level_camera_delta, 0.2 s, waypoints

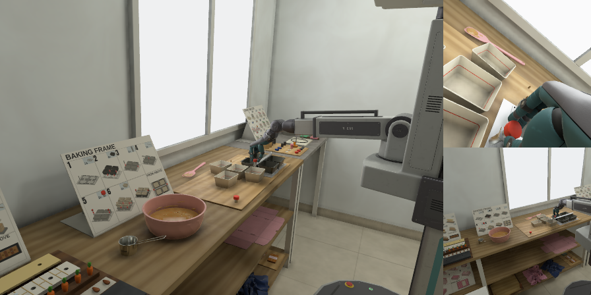R 209 478 1605, 0 100 -1, -81 1 58, 17, tips 14 31 122, 24 63 123, 7 63 123, -8 29 66, -17 31 57. Base. Camera 570, 1 25 97, 100 -4 0

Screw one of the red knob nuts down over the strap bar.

R500500500501550499485t503519493i498489498m499489496r500500497l500500500 B500500500
